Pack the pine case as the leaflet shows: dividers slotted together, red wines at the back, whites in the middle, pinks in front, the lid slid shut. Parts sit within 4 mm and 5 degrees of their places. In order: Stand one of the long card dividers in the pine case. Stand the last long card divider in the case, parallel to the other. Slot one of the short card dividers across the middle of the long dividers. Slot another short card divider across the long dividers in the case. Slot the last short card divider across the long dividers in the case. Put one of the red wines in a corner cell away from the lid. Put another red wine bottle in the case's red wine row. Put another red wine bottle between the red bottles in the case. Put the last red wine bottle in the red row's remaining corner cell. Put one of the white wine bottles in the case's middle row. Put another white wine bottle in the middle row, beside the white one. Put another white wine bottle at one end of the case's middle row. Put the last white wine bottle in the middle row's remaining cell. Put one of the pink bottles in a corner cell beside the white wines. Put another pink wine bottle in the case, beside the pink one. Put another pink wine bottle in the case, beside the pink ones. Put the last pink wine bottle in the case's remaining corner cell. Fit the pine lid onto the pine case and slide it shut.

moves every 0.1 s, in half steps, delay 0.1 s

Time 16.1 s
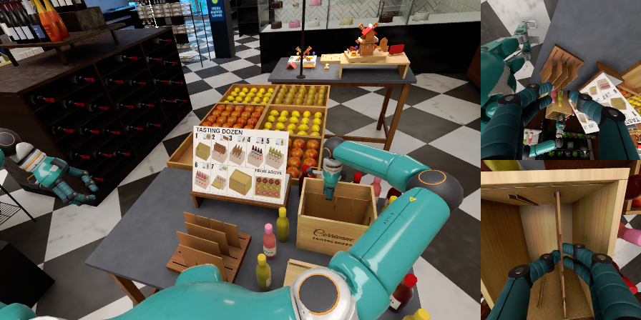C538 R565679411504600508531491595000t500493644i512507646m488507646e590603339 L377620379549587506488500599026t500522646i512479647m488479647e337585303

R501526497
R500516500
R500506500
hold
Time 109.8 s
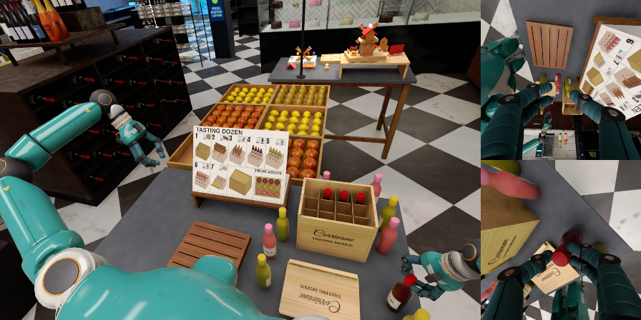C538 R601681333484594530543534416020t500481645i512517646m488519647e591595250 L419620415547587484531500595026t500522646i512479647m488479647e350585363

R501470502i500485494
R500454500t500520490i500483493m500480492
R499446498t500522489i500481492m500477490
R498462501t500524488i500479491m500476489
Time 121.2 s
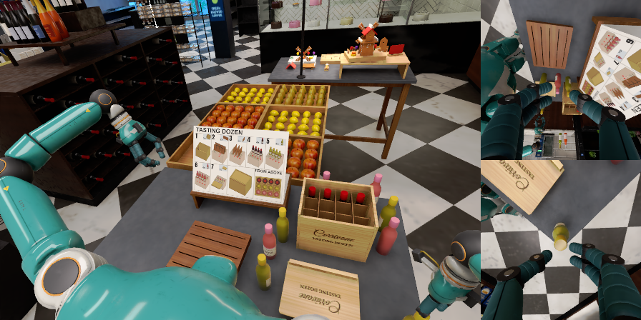C538 R596670311500600500589500546026t500478646i512521646m488521647e585591240 L419620415547587484531500595026t500522646i512479647m488479647e350585363

R498544501
R497552503
R499548503i500502500
R498530501
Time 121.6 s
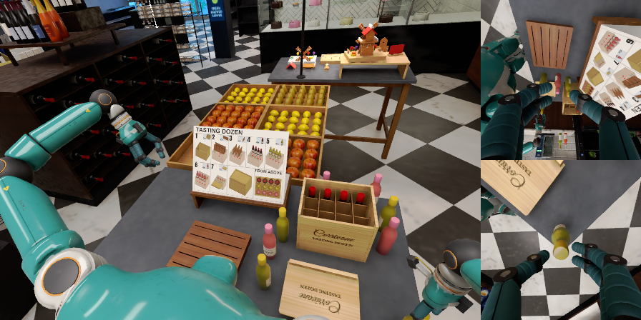C538 R595679311500600500589500546034t500474646i512525647m488525647e587591242 L419620415547587484531500595026t500522646i512479647m488479647e350585363

hold
hold
hold
Rt500505500i500495500m500495500
Rt500506500
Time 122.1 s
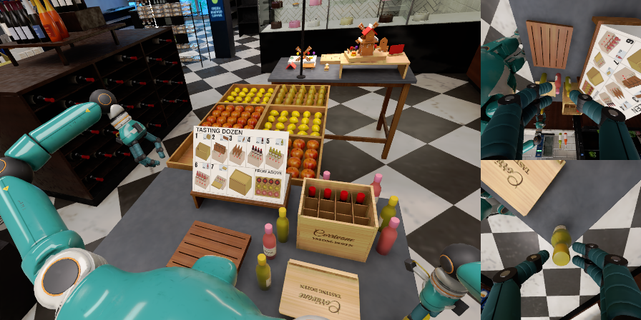C538 R595681311500600500589500546035t500473646i512525647m488525647e587592244 L419620415547587484531500595026t500522646i512479647m488479647e350585363

Rt500506500i500495500m500495500
Rt500506500i500495500m500495500
Rt500506500i500495500m500495500
Rt500501500i500495500m500495500
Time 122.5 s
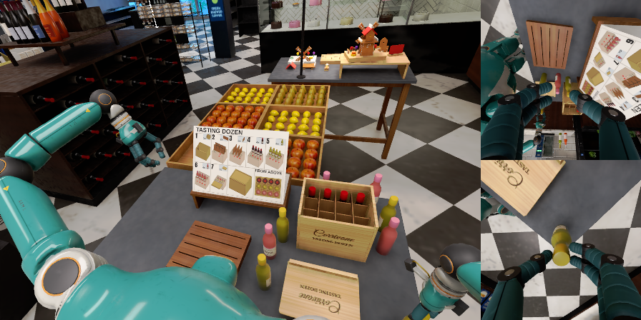C538 R595681311500600500589500546023t500479646i512520647m488520647e587592244 L419620415547587484531500595026t500522646i512479647m488479647e350585363

Rt500500499i500494500m500499500
Ri500494500m500500499
Rt500504499i500499500m500497499
Rt500514496i500493497m500490497
Rt500521492i500488494m500485495
Rt500522490i500485493m500483494
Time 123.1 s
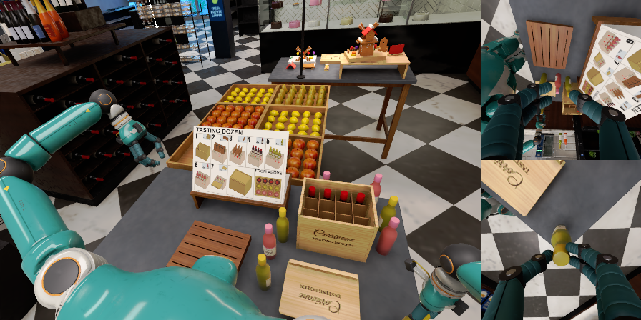C538 R595681311500600500589500546017t500482646i512515647m488518647e587592244 L419620415547587484531500595026t500522646i512479647m488479647e350585363

R500498500
R500486500t500520491m500482494
R501470502
R501454502t500522490i500484493m500480492
R500446500t500525488i500482492m500478491
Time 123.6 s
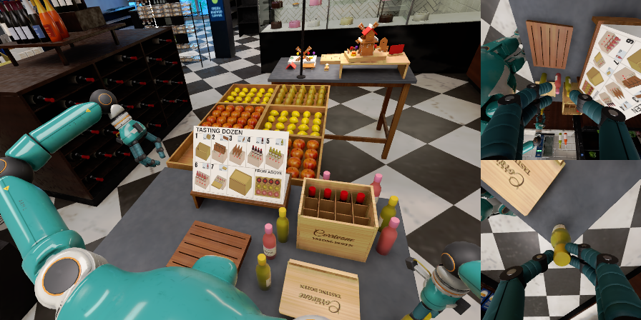C538 R595677311500600500589500546017t500482645i512514646m488518647e586591242 L419620415547587484531500595026t500522646i512479647m488479647e350585363

R500462500t500527486i500480490m500476489
hold
R500498500i500480491
hold
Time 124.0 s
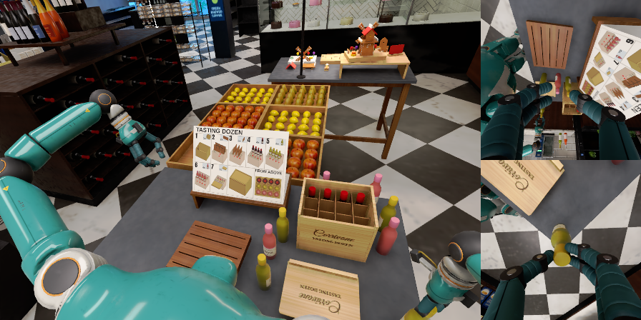C538 R595671311500600500589500546016t500483645i512514646m488517647e585591241 L419620415547587484531500595026t500522646i512479647m488479647e350585363

hold
hold
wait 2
R498498501
hold
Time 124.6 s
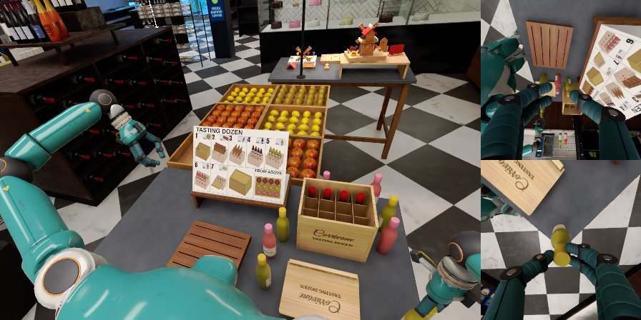C538 R595671311500600500589500546016t500483645i512514646m488518647e585591241 L419620415547587484531500595026t500522646i512479647m488479647e350585363

hold
hold
R496474517
R492446538
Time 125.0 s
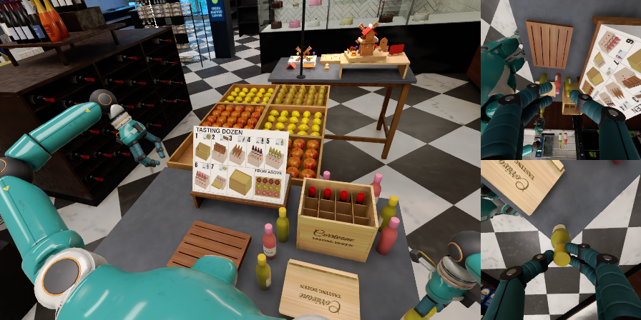C538 R595671311500600500589500546016t500483645i512514646m488518647e586591241 L419620415547587484531500595026t500522646i512479647m488479647e350585363

R488424558
R484410570
R484402574
R485402576
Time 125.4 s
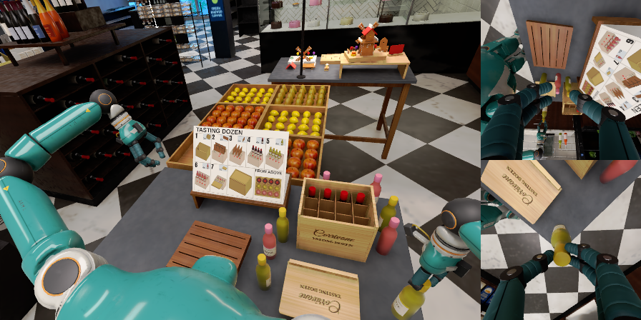C538 R592653325500600500589500546016t500483645i512514646m488518647e590592252 L419620415547587484531500595026t500522646i512479647m488479647e350585363

R485408581
R481416587
R480424596e507492608
R479434603501500497500e495484615
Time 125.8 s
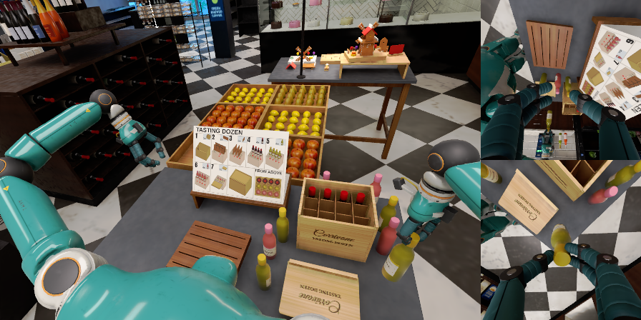C538 R589636340500600500589500546016t500483645i512514646m488518647e594593267 L419620415547587484531500595026t500522646i512479647m488479647e350585363

R478446610
R477460612
R476474617
R475484618
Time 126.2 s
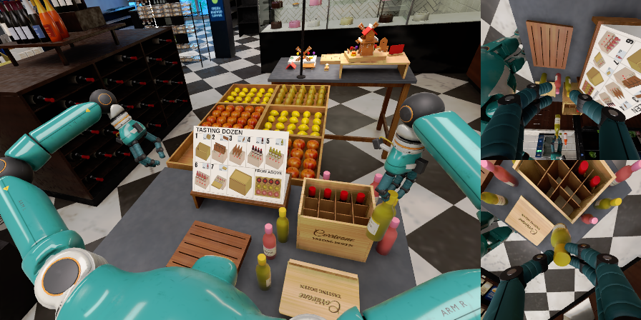C538 R584624364500600500589500546016t500483645i512514646m488518647e591590294 L419620415547587484531500595026t500522646i512479647m488479647e350585363

R476494615
R479498607
R482500589
R485500567503500497500
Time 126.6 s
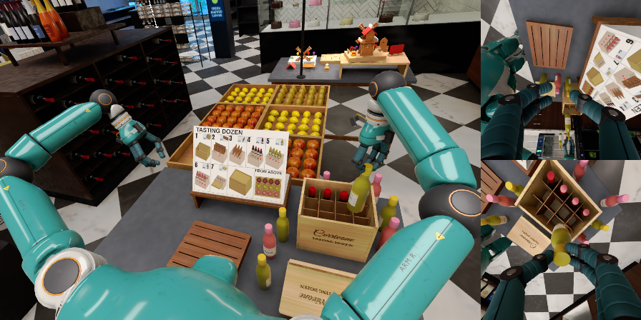C538 R578622391500600499589500546016t500483645i512514646m488518647e575590324 L419620415547587484531500595026t500522646i512479647m488479647e350585363

R492500543
R498498525
R501498513
R501500506
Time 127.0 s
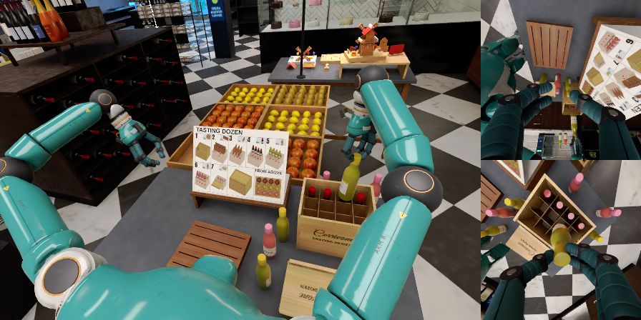C538 R576622400502600500589499546016t500483645i512514646m488518647e569589330 L419620415547587484531500595026t500522646i512479647m488479647e350585363

R501502502
R500504500
R500506500
R500506500
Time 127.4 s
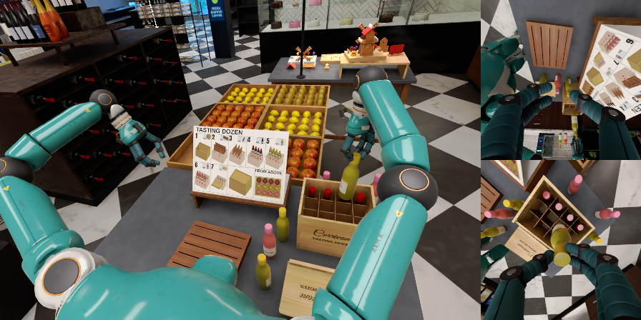C538 R577623401502600501589498546016t500483645i512514646m488518647e569590330 L419620415547587484531500595026t500522646i512479647m488479647e350585363

R499504498
R499502498
hold
hold
